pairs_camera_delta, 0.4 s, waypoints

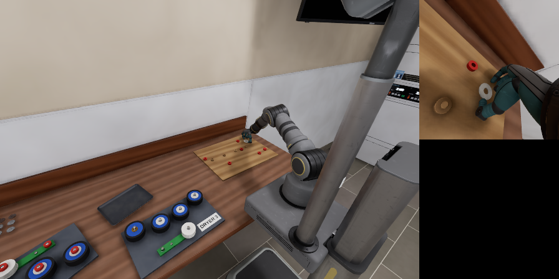R 253 11 1362, -2 86 51, -45 -47 76, 28, tips 13 11 91, 13 67 92, 5 36 62. Base. Camera 1540, 3 -86 -51

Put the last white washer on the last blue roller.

position x=+0 y=+3 z=+1 grip=-9 thumb thumb_x=+1 thumb_y=+6 thumb_z=+0 index index_x=+1 index_y=-8 index_z=+0 middle middle_x=+0 middle_y=+0 middle_z=+0 | base forward=+0 left=+0 turn_left=+0.0
